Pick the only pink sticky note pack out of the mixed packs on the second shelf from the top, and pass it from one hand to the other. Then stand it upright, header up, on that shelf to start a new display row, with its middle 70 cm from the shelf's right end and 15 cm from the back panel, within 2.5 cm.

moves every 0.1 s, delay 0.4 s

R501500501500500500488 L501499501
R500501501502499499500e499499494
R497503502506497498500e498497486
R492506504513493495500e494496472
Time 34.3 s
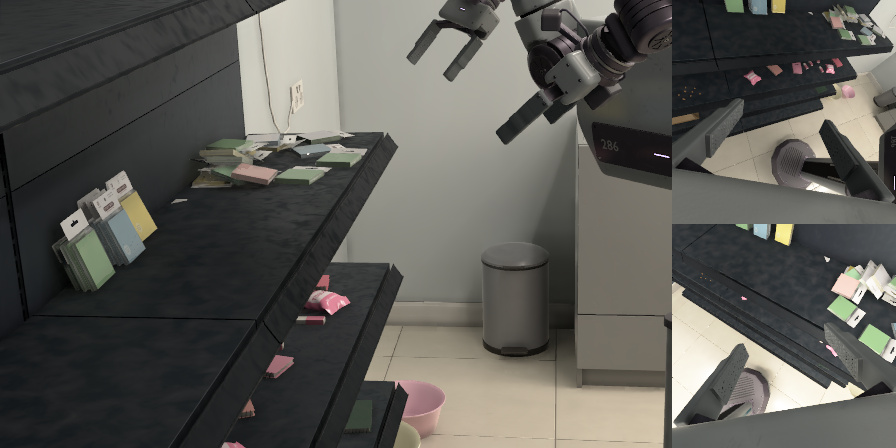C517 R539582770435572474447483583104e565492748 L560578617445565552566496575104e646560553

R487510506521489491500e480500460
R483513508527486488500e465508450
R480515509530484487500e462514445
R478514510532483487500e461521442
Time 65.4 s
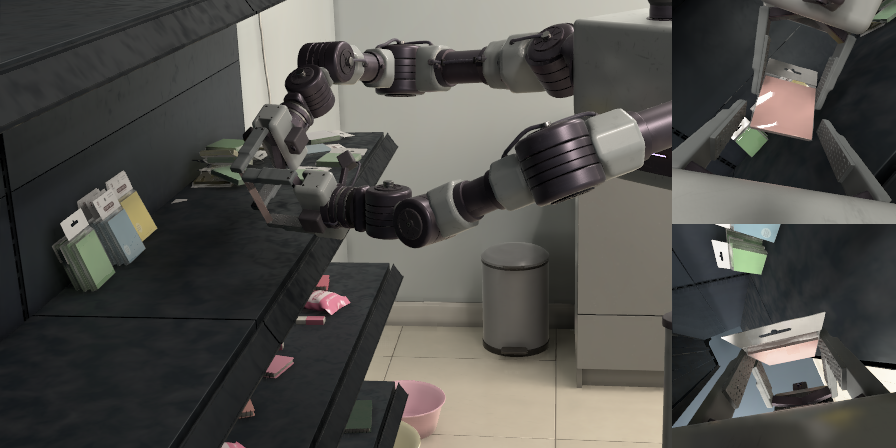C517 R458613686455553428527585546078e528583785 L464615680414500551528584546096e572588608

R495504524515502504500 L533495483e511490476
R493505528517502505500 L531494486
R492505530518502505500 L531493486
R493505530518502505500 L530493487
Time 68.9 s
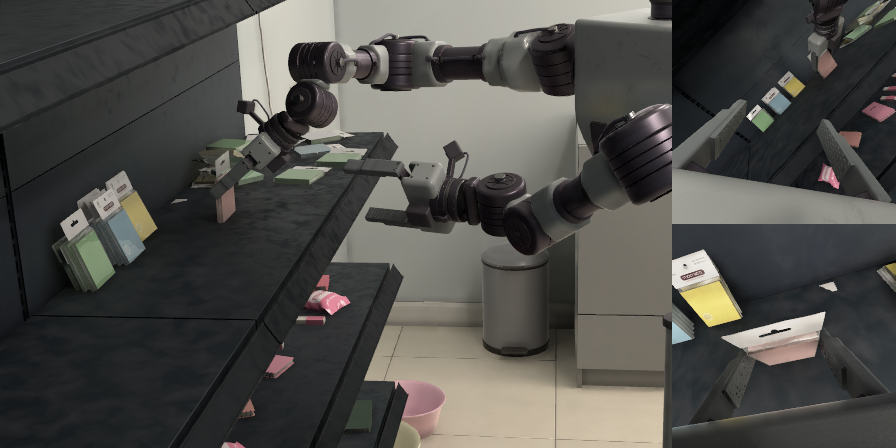C517 R440626742424564515519500598078e526580783 L503608661414500551527584546096e593579576

hold
hold
R504498499
R506498499
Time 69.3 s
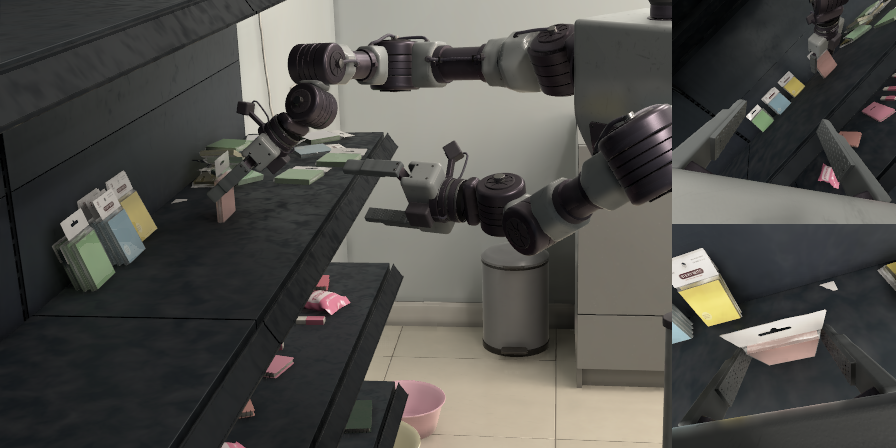C517 R440627742425564515519500598100e526580783 L503608661414500551528584546096e593579576

R510496498
R515494497
R520492496500499500500
R525491495500497500500e504490504
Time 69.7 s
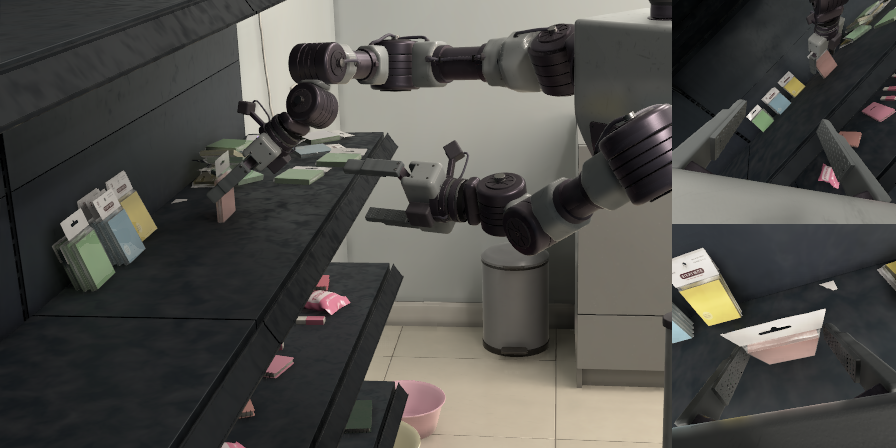C517 R441627741425564514519500598100e526580783 L503608661414500551527584546096e593579576

R529491495500494500500e510487510
R534490496500491500500e516487519
R537490496500488500500
R536489496500486500500
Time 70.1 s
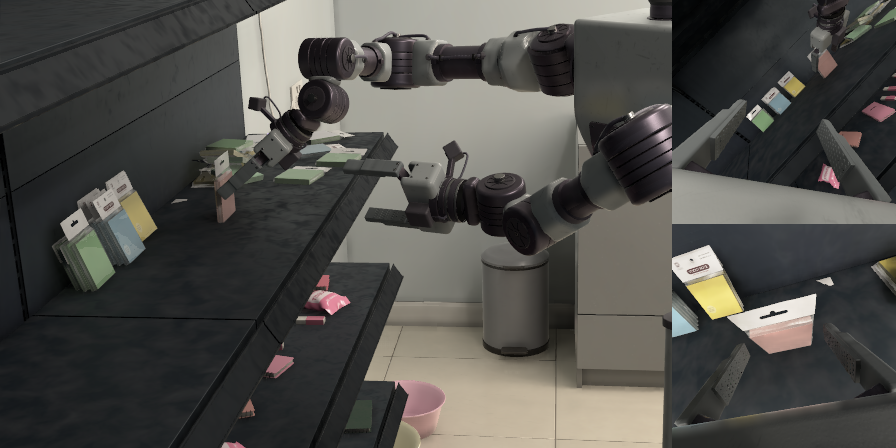C517 R448624740424564513517500599100e527578784 L503608661414500551527584546096e593579576

R531491496500487500500
R523493497500491499500
R514496497500495499500
hold
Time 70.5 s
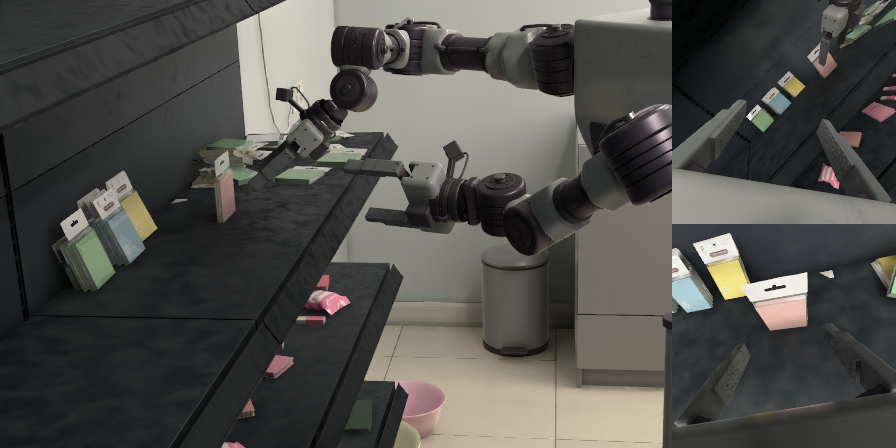C517 R462621739423564501501500600100e536573794 L503608661414500551527584546096e593579576

R502498499500499500500
hold
hold
hold
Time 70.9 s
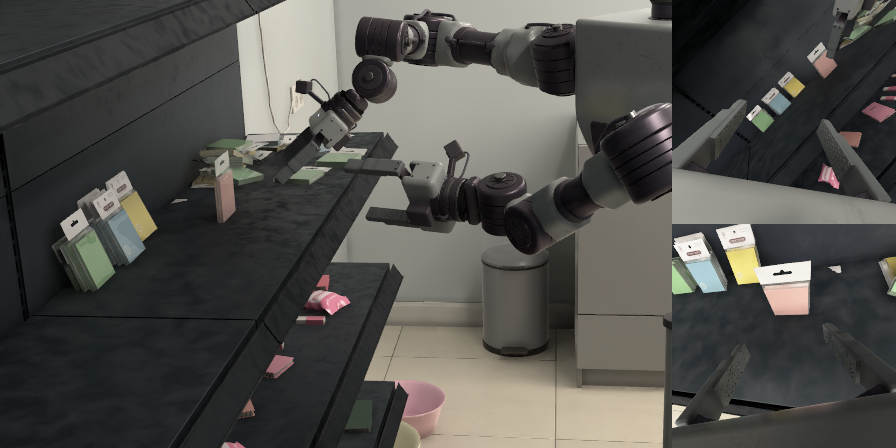C517 R468619738423564494493500600100e541571798 L503608661414500551527584546096e593579576

hold
hold
hold
hold
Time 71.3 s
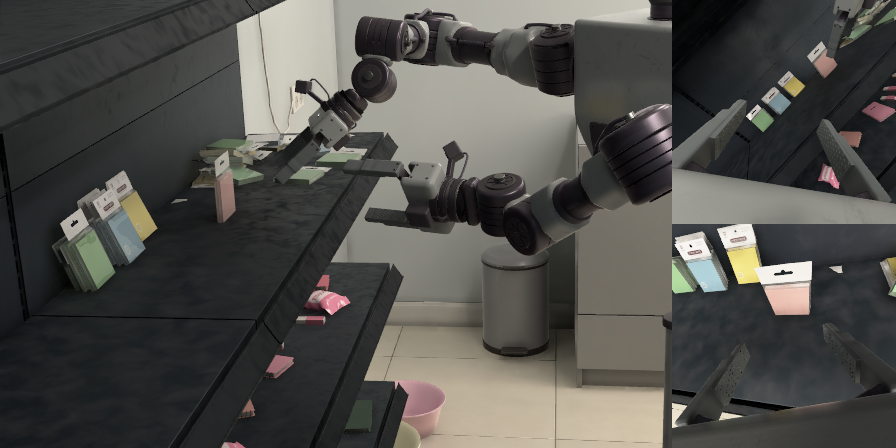C517 R468619738424564494492500600100e542571799 L503608661414500551528584546096e593579576

hold
hold
hold
hold
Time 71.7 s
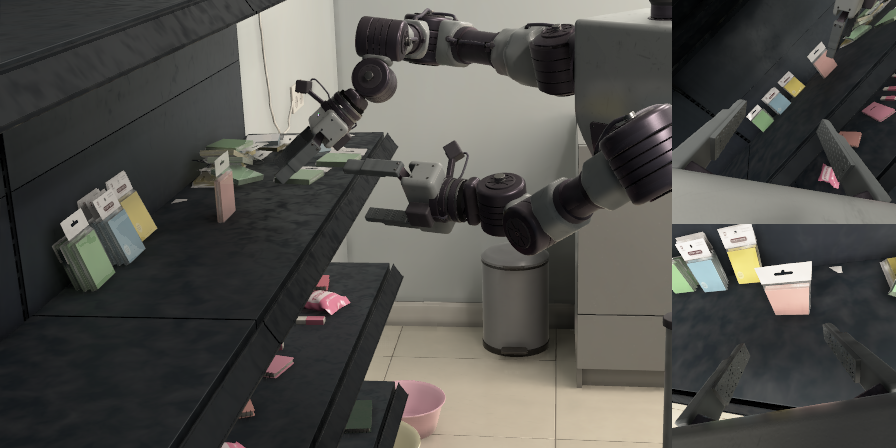C517 R468619738424564494492500600100e542571798 L503608661414500551527584546096e593579576

hold
hold
hold
hold
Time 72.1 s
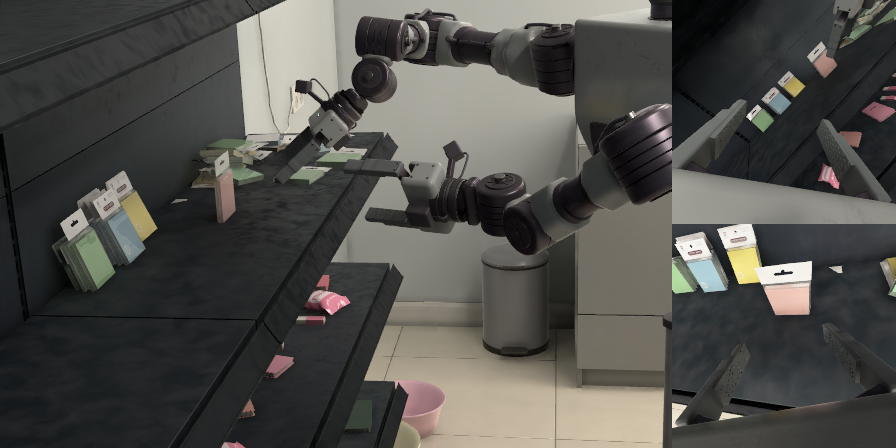C517 R468619738424564494492500600100e542571799 L503608661414500551527584546096e593579576

done
